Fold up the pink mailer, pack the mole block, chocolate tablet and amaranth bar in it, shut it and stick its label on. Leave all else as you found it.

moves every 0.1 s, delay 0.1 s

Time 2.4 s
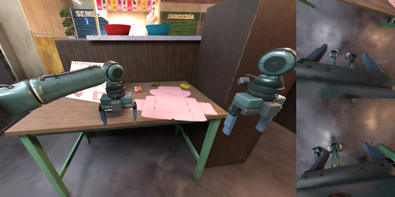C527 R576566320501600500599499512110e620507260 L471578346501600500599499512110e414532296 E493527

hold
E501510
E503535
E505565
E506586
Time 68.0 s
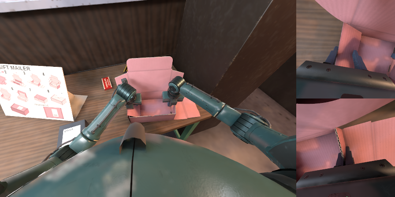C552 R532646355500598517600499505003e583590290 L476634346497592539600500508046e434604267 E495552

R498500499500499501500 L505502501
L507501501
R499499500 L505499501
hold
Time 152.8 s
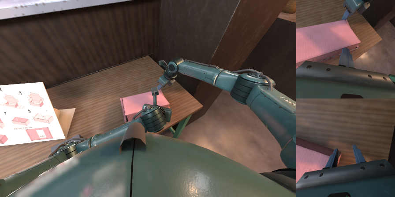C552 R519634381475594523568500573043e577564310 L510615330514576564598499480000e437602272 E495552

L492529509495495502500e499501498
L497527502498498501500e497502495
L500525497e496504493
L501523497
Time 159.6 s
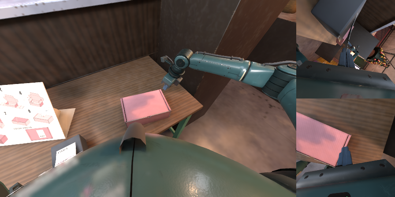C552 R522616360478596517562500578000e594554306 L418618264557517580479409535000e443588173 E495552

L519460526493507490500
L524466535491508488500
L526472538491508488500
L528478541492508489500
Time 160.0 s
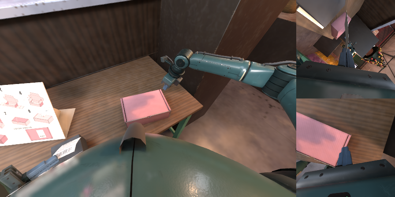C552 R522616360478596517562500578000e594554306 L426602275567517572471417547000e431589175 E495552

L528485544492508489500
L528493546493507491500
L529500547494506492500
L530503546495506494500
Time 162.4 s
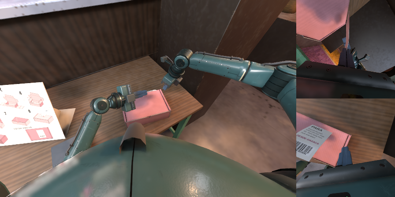C552 R520616360478596517562500578000e591555308 L496608343578529555481427566000e430612243 E495552

R464502497 L503523488487500496500
R461505495 L504520488487500496500
R462508494 L503517491488500497500
R465516493 L501515494489500497500
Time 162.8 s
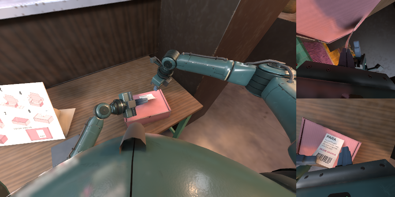C552 R505617359478596517562500578000e580557312 L497617339580534549477441577000e432612241 E495552

R470521492 L501514495491500498500
R483515494 L501509497494500499500
hold
R500500500
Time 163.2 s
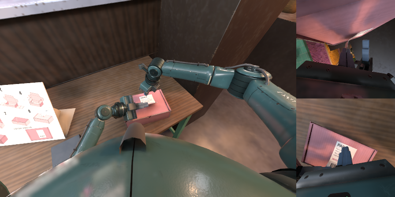C552 R496624356478596517562500578000e573561313 L498621337581537546476450583000e432612240 E495552

hold
hold
L500500500
R500504499
R501511498e499502500
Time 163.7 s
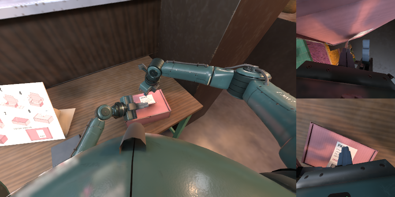C552 R495624356478596517562500578000e573561313 L498621337581537545476450583000e432612240 E495552

R501515498
R500513499
R500509499 L500500500500500500516
hold
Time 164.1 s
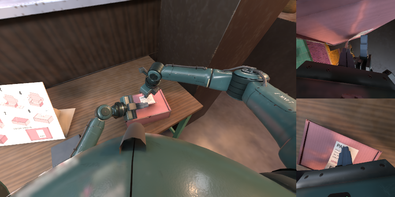C552 R495629356478596517562500578000e573563312 L498621337581537546476450583000e432612241 E495552

L500500500
hold
hold
hold
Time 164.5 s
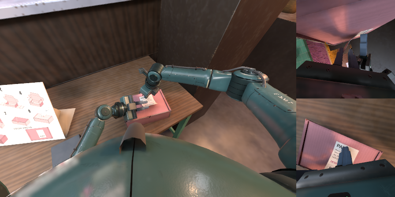C552 R495629356478596517562500578000e573563312 L498621337581537545476450583016e432612241 E495552

L497499499
L492496496
R500503500500501499500 L485493493
R501503501 L481489488
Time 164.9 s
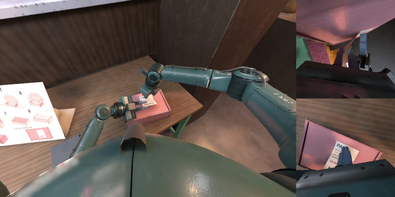C552 R495629356478596517562501578000e573563312 L496620336581537546476450583016e430612239 E495552

L481490489
L486493493
L493496497
L497498499
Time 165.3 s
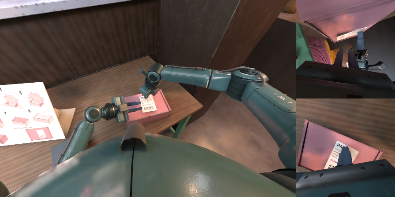C552 R495629356478596517563500578000e573563312 L489616332581537546476450583016e425612236 E495552

hold
hold
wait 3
L500501501
hold
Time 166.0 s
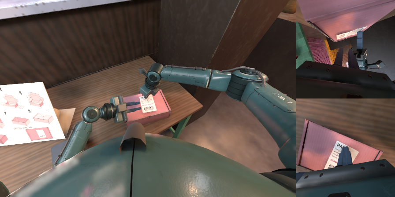C552 R495629356478596517563500578000e573563312 L488616332581537545476450583016e425612236 E495552

hold
hold
R501498498 L488487492500500500534
R503493494 L477473482e485496485
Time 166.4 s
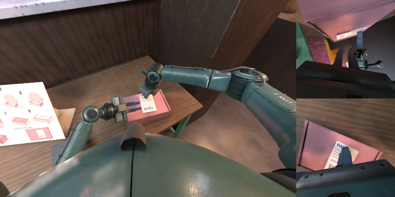C552 R496629355479596517563500578000e573562312 L487614331581537546476450583017e424611234 E495552

R505489484 L471466472
R507491476 L473465468
R506500480 L474465466
R503507489 L476467468
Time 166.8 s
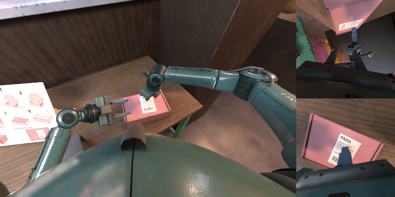C552 R498626348479596518563500578000e578562311 L475600318581537546476450583050e415609225 E495552

R500511496 L484479479
R500512499 L493491491500500499500
R501508500
R501503499
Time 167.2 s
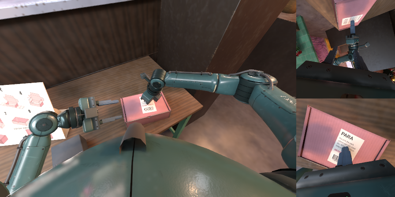C552 R498630347478596518563500578000e578564310 L471594312581536546476450583050e411607221 E495552

R503495493
R505487485
R506487480
R506495478
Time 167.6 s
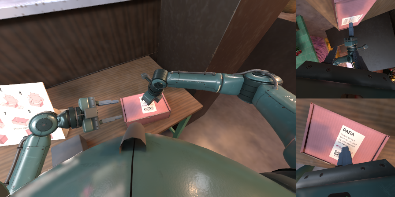C552 R500626341479596518563500578000e582562309 L471594312581536546476450583050e411607221 E495552

R504505485e507500497
R501510494
R500512499
R500511500
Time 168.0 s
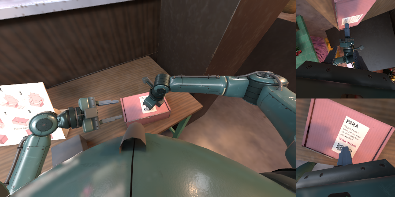C552 R501629338479596518563500578000e584563308 L471595312581536546476450583050e411607221 E495552

R500507500
hold
hold
R500490500
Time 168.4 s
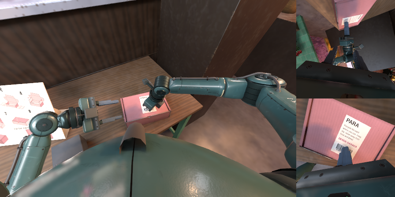C552 R501630338479596518563500578000e583564308 L471595312581536546476450583050e411607221 E495552

R502477500499500500540
R511468498500500501540
R522468493500500500540
R530469490500500500540
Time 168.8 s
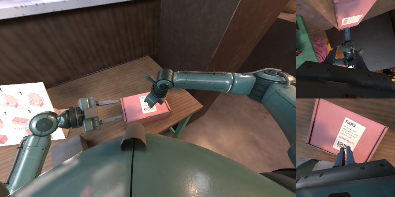C552 R506619336479596518563500578016e590559307 L471595312581536546476450583050e411607221 E495552

R532470489500500500534
R534471488e534479484
R532472489
R520482493
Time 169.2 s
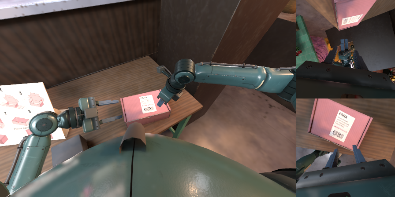C552 R519607331478596518563499578051e603551301 L471595312581536546476450583050e411607221 E495552

R507494498
hold
hold
hold
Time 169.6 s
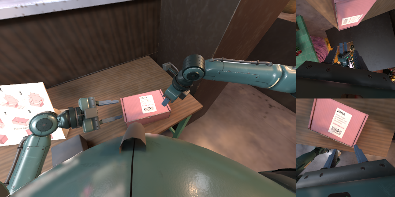C552 R521605331479596518563500578050e605550300 L471595312581536546476450583050e411607221 E495552

hold
R500500500
hold
hold
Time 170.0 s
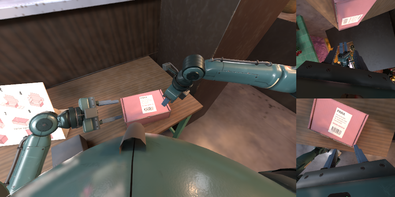C552 R521605331479596518563500578050e605550300 L471595312581536546476450583050e411607221 E495552

hold
hold
hold
hold
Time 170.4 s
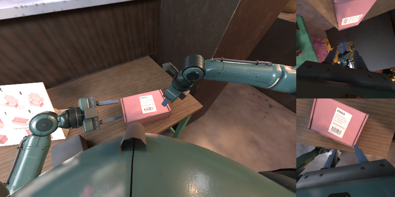C552 R521605331479596518563500578050e605550300 L471595312581536546476450583050e411607221 E495552

done
